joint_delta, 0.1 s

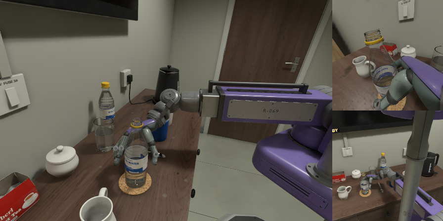R joints -53 86 34 54 -60 -12, 260 579 887, -67 31 -67, 42 91 -1, 91, tips 15 -6 122, 21 100 120, 3 100 123, -13 101 119, -28 99 100. Torso joints 552. Camera -120 741 1240, 76 -50 -42, -52 -85 8

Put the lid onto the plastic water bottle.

R500500500500500500501t500500500i500500500m500500500r500500500l500500500
